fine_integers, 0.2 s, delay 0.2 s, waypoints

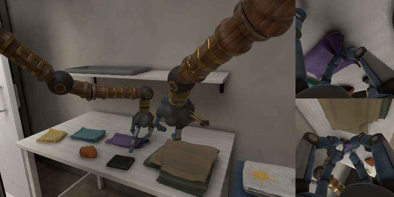R 481 -366 230, 54 30 -79, -55 83 -6, 46, tips 0 -33 179, 33 0 179, 0 33 179, -33 0 179. L 679 -106 28, -1 13 -99, 4 -99 -13, 3, tips 0 1 176, 116 0 177, 1 -22 176, -125 0 173. Base. Camera -216 -629 545, 85 45 -25, 46 -89 -3
48100,-36581,22987,-7424,23707,1806,4580,0,-3278,17860,3253,-24,17870,-21,3262,17866,-3288,-23,17866,67899,-10601,2848,-30137,-636,73,262,0,51,17643,11557,-11,17690,53,-2171,17561,-12454,-6,17322,0,0,0

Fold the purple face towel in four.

48144,-36520,22966,-7438,23696,1664,4591,0,-3286,17860,3240,-49,17844,-15,3301,17898,-3345,-22,17889,67840,-9615,4614,-30543,-636,79,0,0,-1010,16929,11500,-11,17705,47,-707,16802,-11913,-6,17546,-12,39,3
